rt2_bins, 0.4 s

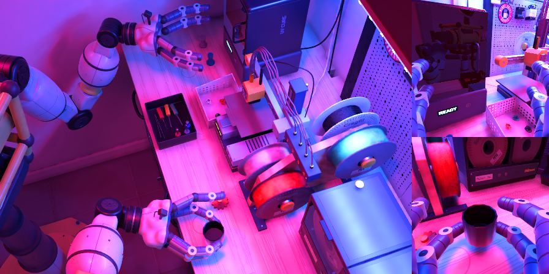R 794 29 91, 96 13 -24, 13 -99 -1, 138, tips 29 -117 235, 29 47 235, -29 41 235, -29 -45 236. L 610 685 248, 99 10 3, 10 -100 0, 202, tips 29 117 235, 29 -117 235, -29 -117 235, -29 117 235. Camera 933 -525 1622, -13 50 -86, 98 21 -3

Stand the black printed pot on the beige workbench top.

0 128 126 104 128 129 127 80 128 128 128 128 128 128 128 128 128 128 128 128 128 128 128 128 128 128 0 128 128 128 128 128 128 128 128 128 128 128 128
